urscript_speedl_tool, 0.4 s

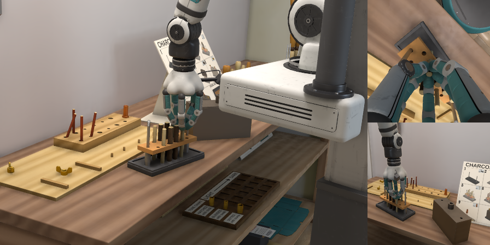R 25 473 1552, 4 100 6, -66 8 -75, 7, tips 0 -11 147, 11 -4 148, 7 10 147, -7 9 148, -11 -3 148. Base. Camera 580, 2 29 96, 100 -6 0

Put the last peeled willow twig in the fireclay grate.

speedl(in_tool([-0.001, 0.000, 0.000, 0.00, 0.00, 0.00]), a=5)
rq_move(236)
set_thumb([0.000, -0.008, -0.001])
set_index([0.013, -0.005, 0.000])
set_middle([0.007, 0.006, -0.002])
set_ring([-0.004, 0.008, -0.001])
set_little([-0.009, -0.002, -0.001])
set_base([0.000, 0.000, 0.000])
